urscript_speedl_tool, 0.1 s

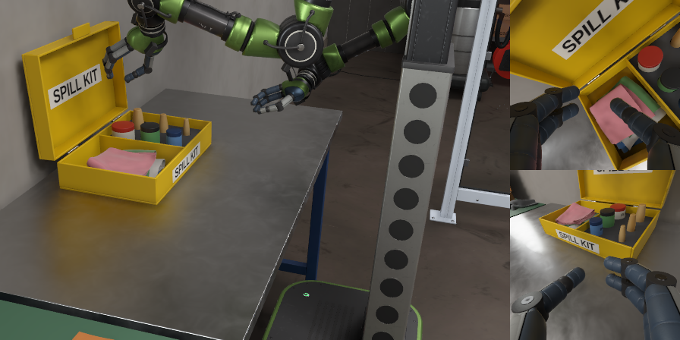R 37 579 1631, -86 37 -36, -38 0 92, 23, tips 0 -20 146, 12 19 147, -12 20 147. L -307 435 1428, -61 78 16, 71 44 55, 36, tips 0 27 146, 12 -26 147, -12 -26 147. Base. Camera 713, 2 43 90, 100 -4 0

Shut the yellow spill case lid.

speedl(in_tool([0.000, 0.000, 0.000, 0.00, 0.00, 0.00]), a=5) # right
rq_move(210) # right
set_thumb([0.000, 0.000, 0.000]) # right
set_index([0.000, 0.000, 0.000]) # right
set_middle([0.000, 0.000, 0.000]) # right
speedl(in_tool([0.091, -0.032, -0.020, 0.17, 0.09, 0.52]), a=5) # left
rq_move(183) # left
set_thumb([0.000, 0.000, 0.000]) # left
set_index([0.000, 0.000, 0.000]) # left
set_middle([0.000, 0.000, 0.000]) # left
set_base([0.000, 0.000, 0.00])
